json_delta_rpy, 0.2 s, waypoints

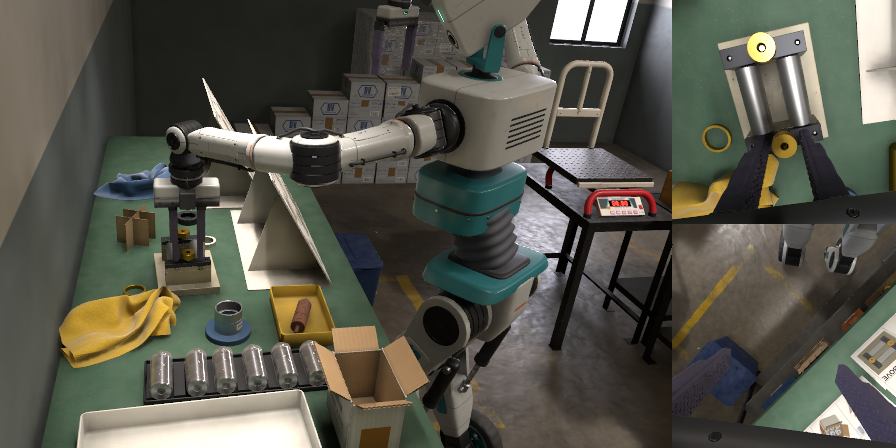R 421 -133 397, 0 0 -100, 0 100 0, 128. L 350 607 89, -1 0 -100, -57 -82 1, 39. Base. Camera -660 1343 769, 58 -70 -43, -74 -67 9

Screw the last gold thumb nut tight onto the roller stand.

{"right": {"position": {"x": -0.1, "y": 0.0, "z": 0.0}}, "left": {"position": {"x": 0.0, "y": 0.2, "z": -0.5}, "rotation": {"roll": 0.3, "pitch": -0.4, "yaw": 29.5}}}
